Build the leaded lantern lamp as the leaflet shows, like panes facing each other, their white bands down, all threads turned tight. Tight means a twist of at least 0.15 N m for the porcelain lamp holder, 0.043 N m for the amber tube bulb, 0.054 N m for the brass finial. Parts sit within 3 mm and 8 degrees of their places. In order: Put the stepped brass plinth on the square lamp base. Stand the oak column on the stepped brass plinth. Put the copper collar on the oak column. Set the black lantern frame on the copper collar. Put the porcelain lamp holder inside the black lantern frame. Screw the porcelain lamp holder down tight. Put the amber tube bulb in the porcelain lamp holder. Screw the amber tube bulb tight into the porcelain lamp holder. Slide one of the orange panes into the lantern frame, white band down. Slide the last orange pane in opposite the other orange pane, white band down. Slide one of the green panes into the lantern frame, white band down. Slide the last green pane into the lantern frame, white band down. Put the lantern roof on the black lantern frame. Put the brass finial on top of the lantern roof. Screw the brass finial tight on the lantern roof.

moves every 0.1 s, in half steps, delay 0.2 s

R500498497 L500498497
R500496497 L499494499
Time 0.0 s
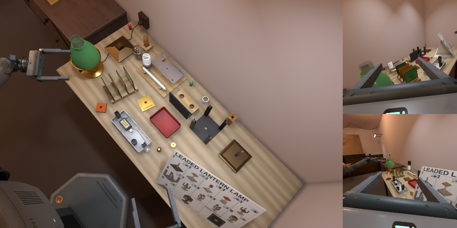C569 R486720254472507596594522526128e468780149 L384724397600507506506508400128e263748334

R499488499e500490500 L499486499e501488501
R499476499e499478501 L499474499e500478500
R499464499e499464501 L500462497e500464500
R500452497e501454501 L500452497e500454500
R500440497e506446500 L500440497e500444503
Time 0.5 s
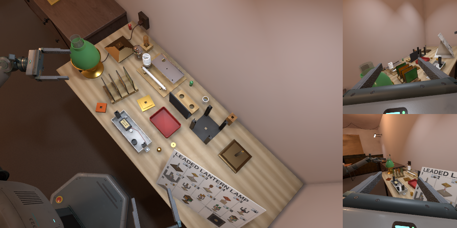C569 R486718254472507596594522526128e468778149 L384723397600507506506508400128e262746334

R500432497e510440499 L500432497e498438504
R497436497e506442500 L499434499e498440504
R497442497e503444500 L499440499e500444503
R499446496e500448500 L497444497e500448500
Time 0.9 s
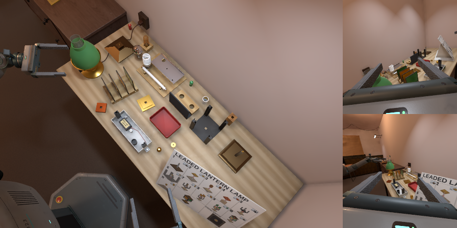C569 R486709254472507596594522526128e469769149 L384713397600507506506508400128e262737335

R500446497e501448501 L500444497e500448500
R500448497e500448500 L500446497e500448500
R500446497e500448500 L500446497e500448500
R499448499e499448501 L500448497e500448500
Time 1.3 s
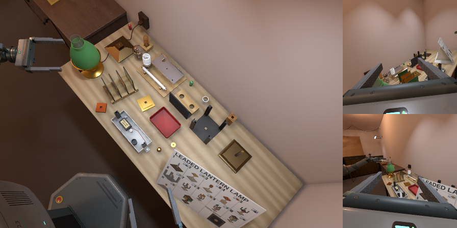C569 R486699254472507596594522526128e469760149 L384704397600507506506508400128e262728335

R499446499e500448500 L499446496e500448500
R499448499e499448501 L499448496e500448500
R500448497e499448501 L499446499e500448500
R500448497e499448501 L499446499e501448501
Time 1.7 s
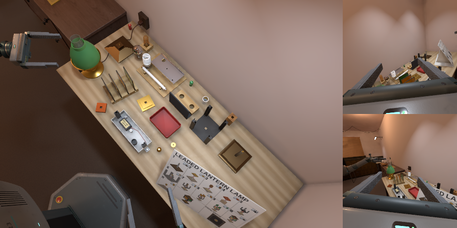C569 R486690254472507596594522526128e469751149 L384695397600507506506508400128e262719335

R500444497e500446500 L499444499e501446501
R499444496e500446500 L500442497e501446501
R499444496e500446500 L500444497e501446501
R497446497e500448500 L500444497e500446500
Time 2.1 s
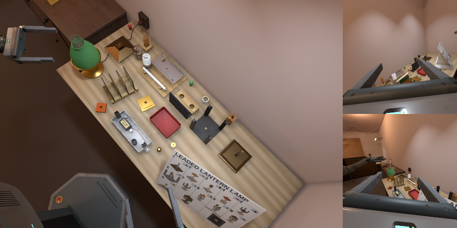C569 R486682254472507596594522526128e469742149 L384686397600507506506508400128e262710335

R499448499e499448501 L499446496e500448500
R499450499e496450501 L499450496e501448499
R500458497e490452501 L497456497e502452496
R500468497e490464501 L499468499e503464497
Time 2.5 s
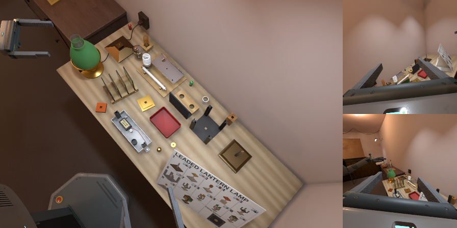C569 R486672254472507596594522526128e469733149 L384677397600507506506508400128e262701335

R500480497 L499480499
hold
hold
hold
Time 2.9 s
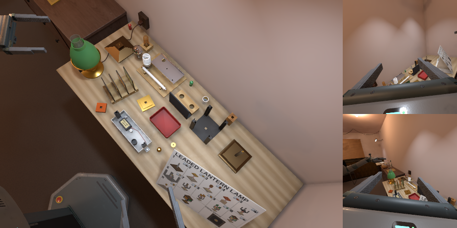C569 R486667254472507596594522526128e467727149 L384671397600507506506508400128e263695334

hold
hold
hold
B501500498
B507500489
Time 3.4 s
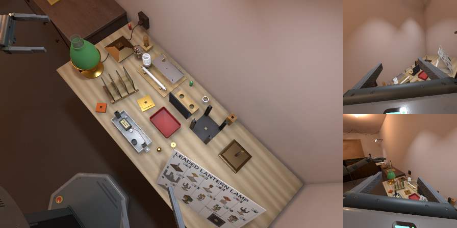C569 R486666254472507596594522526128e468726149 L384671398600507506506508400128e263694334

B516499475
B525499461
B532498450
B538498440
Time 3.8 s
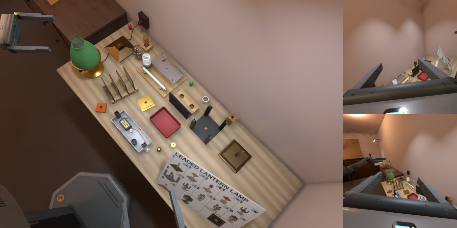C569 R489666251476507597595522522128e467726147 L392671398600507503502508400128e269694340

B542497433
B544496429
B544496429
B543497431
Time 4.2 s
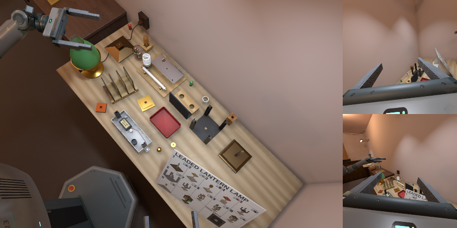C569 R506666239493507600597522505128e466726140 L437671401599507485484508402128e305694365

B539497437
B534497445
B527498456
B519499469
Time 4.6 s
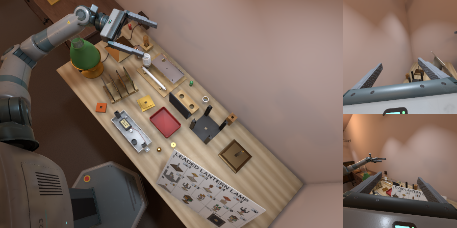C569 R523667219514507599596522484128e462726131 L489671392593507465464508407128e352694384

B510500484
hold
hold
hold
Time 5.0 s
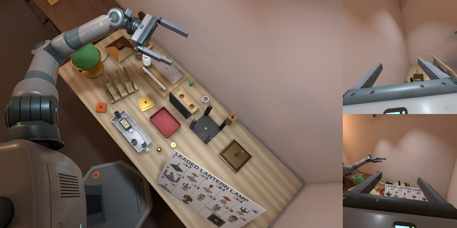C569 R529667208524507597594523475128e459726127 L513671383589507456455508411128e375694390

hold
hold
hold
hold
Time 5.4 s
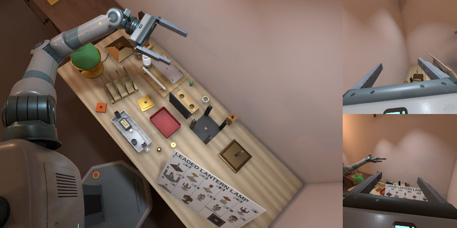C569 R528666208524507597594522475128e459726127 L511671384589507456455508411128e375694390

hold
hold
hold
R499500497
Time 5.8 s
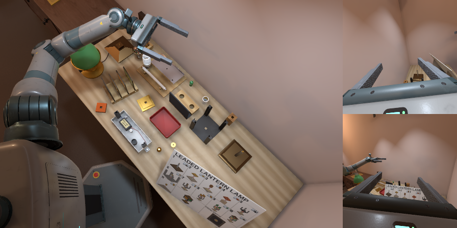C569 R528666208524507597594522475128e460726127 L512671384589507456455508411128e375694390

hold
hold
R486522512503496509500 L487526496503492505474
R470546529507492519500 L476558495505484512500
R454576547510488530500 L463594491506474521500
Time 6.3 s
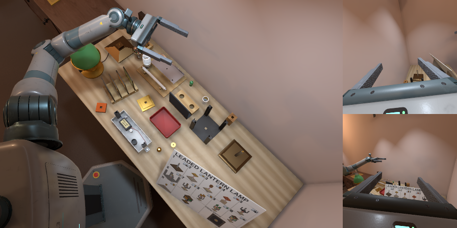C569 R528667208524507597594523475128e460726127 L512671384589507456455508411128e375694390

R445592556512486535500 L455614490507468525500
R441602563513484540500 L451624489506466527500
R441604563512482541500 L449626488506466527500
R443602562510482541500 L449622488504466526500e435472474
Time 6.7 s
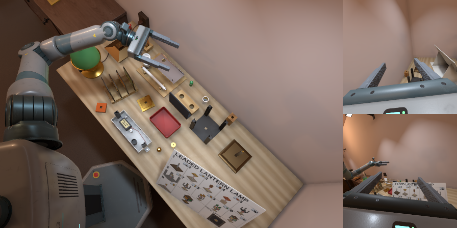C569 R521679217516505599590540483128e451732132 L506687383594519470469506405102e364693386

R446600559508484540500 L451618489502468526500e453534444
R446600559507484540500 L450618491502466528500e467586417
R441602561506484542500 L449624490499464529500
R439606563505482544500e442518545 L446628492499462531500
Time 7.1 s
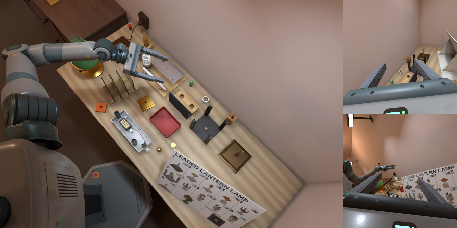C569 R512697227506500600579561495128e438738140 L498709381593534489487505401102e352689381

R439608563503482543500 L444630491497462530500
R447596557503484539500 L443632489495462530500
R456580547501486532500 L441634488495464530500
R469554532500490521500 L441634486493464529500e507576383
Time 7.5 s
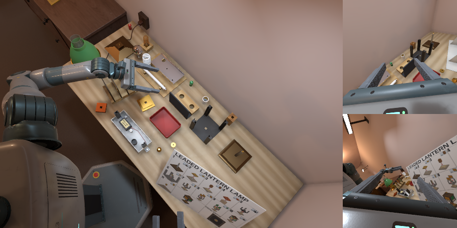C569 R502715238496497600561579505128e428741148 L489731380586550508508503400102e349708362

R483528516500496513500 L441632486491464531500e512568386
L440632484489462530500e518562388
R498502499499500502500 L440630484487462527500
R498500499 L446616483489466524500
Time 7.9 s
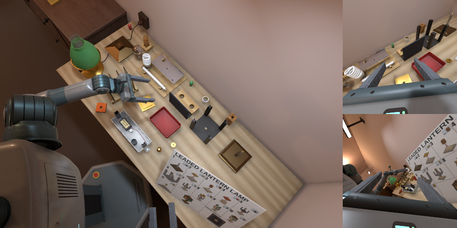C569 R498724244491495600551586509128e424742152 L479753378573564523528502404102e349722341

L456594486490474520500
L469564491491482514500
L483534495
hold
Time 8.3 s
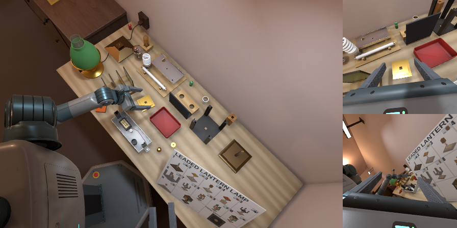C569 R497724244491495600550586508128e424742152 L471772375559575530545500411102e353730324

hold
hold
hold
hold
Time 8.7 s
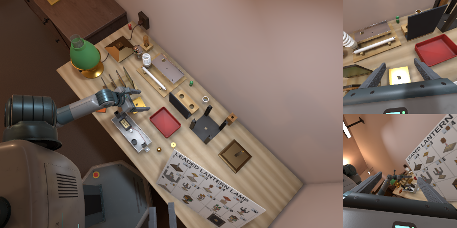C569 R497724244491496600550586508128e424742152 L469775375557577531548500412102e354732321

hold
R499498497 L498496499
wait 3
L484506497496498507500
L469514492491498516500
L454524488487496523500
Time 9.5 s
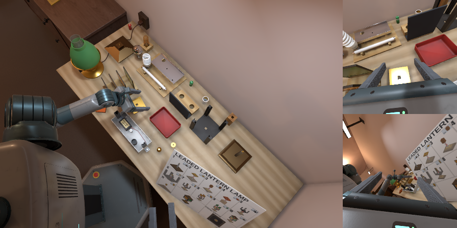C569 R497724244491495600550586508128e424742152 L469775375557577531548500412102e354731321

L447528488485496527500
L455532490489496524500
L470534495491498516500
L489534496
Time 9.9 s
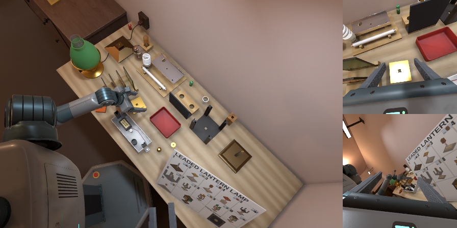C569 R497724244491496600550586508128e424742152 L463778374547584527550500413102e353731324

L498528499
L500518500499500502500
L500508500
hold
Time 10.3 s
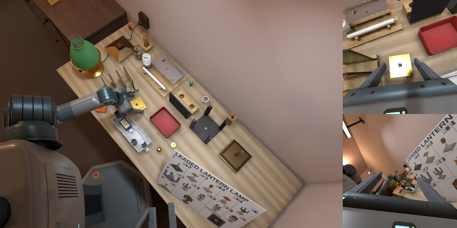C569 R497724244491496600550586508128e424742152 L460784373541588524550500414102e354731325

L500500500500500500460
L498500499500500500460
L498498499500500500460
L498498499500500500490
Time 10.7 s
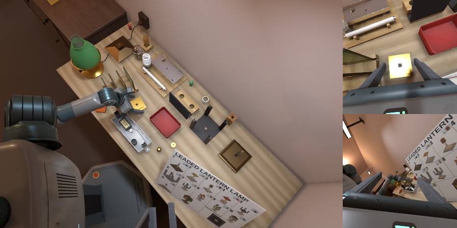C569 R497724244491496600550586508128e424742152 L460785373541588524550500414088e355731325

L498498499500500500490
L500498500500500500490
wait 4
L498472499
L498440499
L498404499
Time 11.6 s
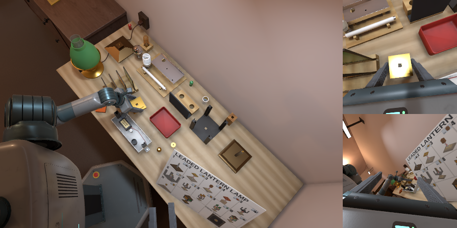C569 R497724244491496600550586508128e424742152 L460785373541588523550500414079e355731325

L501380498
L506370495500504500500e513486567
L517376493500508500500e524488579
L541400481500518500500
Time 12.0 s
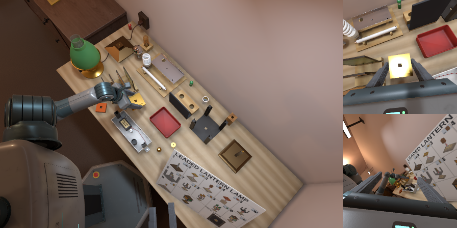C569 R497724244491495600551586508128e424742152 L460770373541588523550500414079e355730329

L568430469500528500500
L595454456500538500500
L613466447500542500500
L623474440500544500500
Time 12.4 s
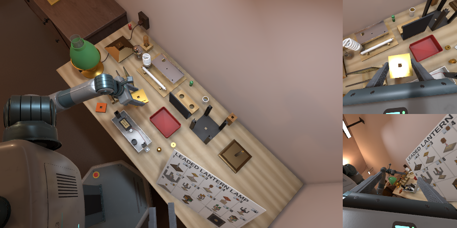C569 R497724244491496600551586508128e424742152 L468754370543588519540500408079e361729343

L626480436500542500500
L626484436501542498500
L625486434499542497500e631508530
L625488434499540497500
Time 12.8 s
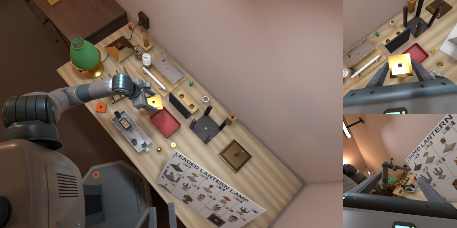C569 R498724244491496600550586508128e424742152 L489750360545589508517501401079e381730355

L625488434499540497500
L627490435501538498500
L627492435501538498500
L626494432499538497500e633492491
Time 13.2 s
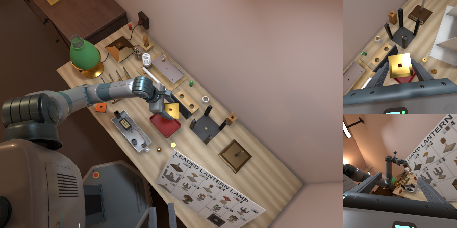C569 R498724244491496600550586508128e423742152 L510749349546589497493500400079e403731360

L625494434499538497500e631490484
L625494434499538497500e630484479
L625494434501538498500e630476477
L625494434501538498500e628470472
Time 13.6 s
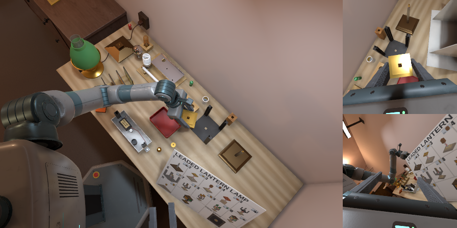C569 R498724244491496600550586508128e423742152 L531749339544589487471500404079e425730360

R498498499 L625494434499540497500e627466468
L625494434499538497500
L625496434498538499500
L623496433501538498500
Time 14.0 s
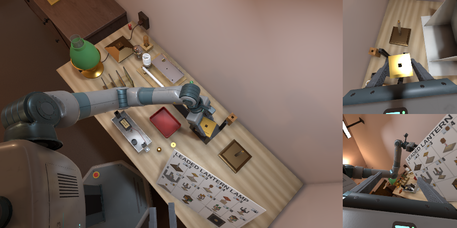C569 R498724244491496600550586508128e423741152 L553749328540589477450500413079e447725356

L618496436501536498500
L601496445499532497500
L578496457499524497500e581454456
L548496473499514497500
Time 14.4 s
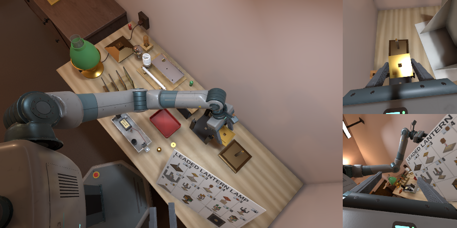C569 R498724244491496600550586508128e423742152 L574749317534589469432500426079e468716350

hold
hold
hold
hold
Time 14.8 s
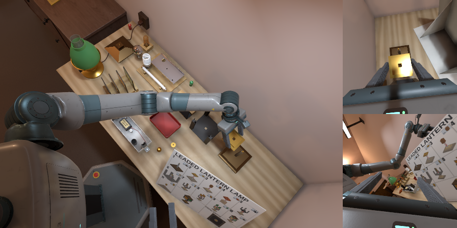C569 R498724244491495600550586508128e423741152 L582748313532588466426500432079e478710344

hold
L514498483
L527498466
L540498452
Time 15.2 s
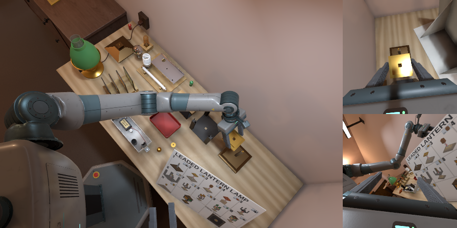C569 R498724244491495600550586508128e423742152 L582749313532588465426500432079e478711344

L543498448
L543500450
L539498455
L527504466
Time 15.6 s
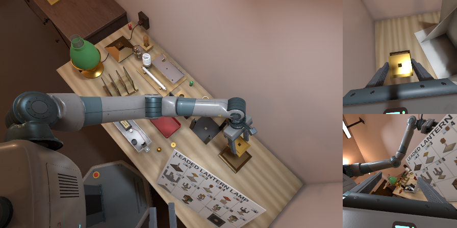C569 R498724244491495600550586508128e423742152 L589749305531588465426500432079e484708339

L515510479
L505518491
L499524497
L497528501
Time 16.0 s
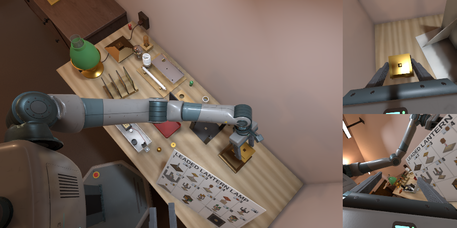C569 R498724244491495600550586508128e423741152 L594751300532588465426500432079e488705334

L497534501
L497546501e499510483
L498562499
L497576501
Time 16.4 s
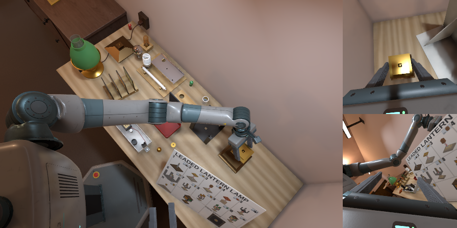C569 R498724244491495600550586508128e423741152 L594756300532588465426500432079e488706333

L498584499
L496584501
L496576501
L497558501
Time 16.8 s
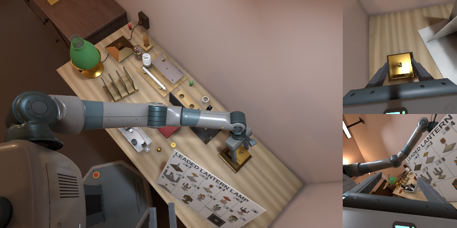C569 R498724244491495600550586508128e423741152 L594769300532588465426500432079e487708329

L497538501
L497518501
hold
hold
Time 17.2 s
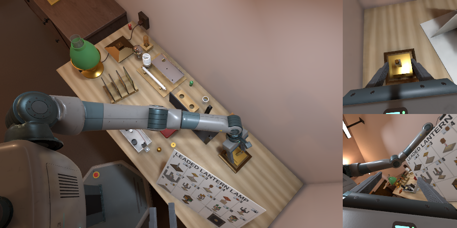C569 R498724244491495600550586508128e423741152 L594780300532588465426500432079e488708327

hold
L497500501500500500515
hold
hold
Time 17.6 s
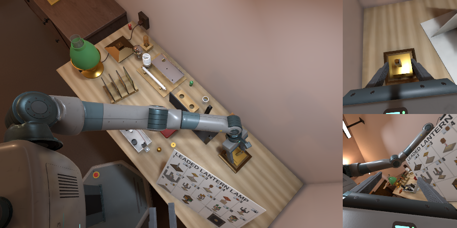C569 R498724244491495600550586508128e423741152 L594780300532588465426500432084e488708326

hold
hold
L496498499
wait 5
L496496501
hold
hold
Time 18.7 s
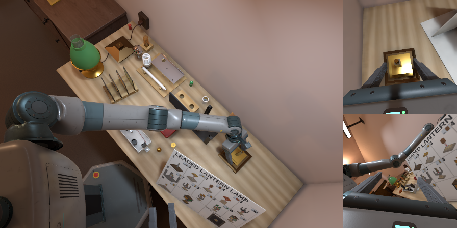C569 R498724244491495600550586508128e423742152 L594780300532588465426500432094e488708326

hold
L491474510
L483454522500496500500e480514523
L479444535502486501500
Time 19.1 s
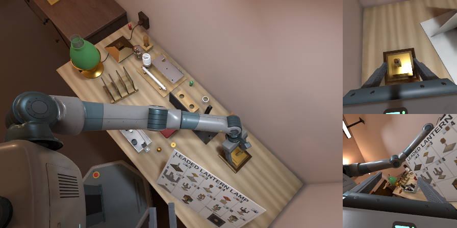C569 R498724244491495600550586508128e423742152 L593780300532588465426500432094e488709327

L478450544501474503500
L483460549503464503500
L487466550503458503468
L490472553503454505500
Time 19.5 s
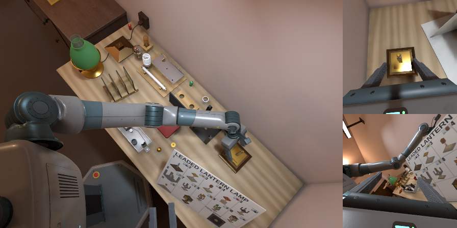C569 R498724244491495600550586508128e423742152 L591773305534589468431500427094e483712331

L494474555503454505500
L496476555503454505500e494494527
L496478555503454505500e498486535
L498478554501454504500e501480536
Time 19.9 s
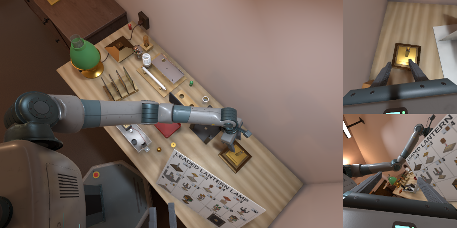C569 R498724244491495600550586508128e423742152 L589768313538590479452500412062e479715335

L500480554501454504500e507476531
L503482551501454504500e512472529
L503484551501454504500e515470526
L502486549501454504500e518468522
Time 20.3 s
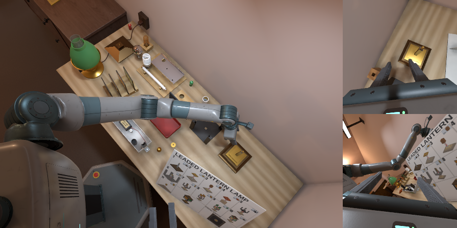C569 R498724244491495600550586508128e423742152 L589764323540591490477500403062e478712341

R498498499 L500486548501454504500e519468520
L498490547500454506500e519466519
L498490547498452506500e522466515
L497492545498452506500e521466513
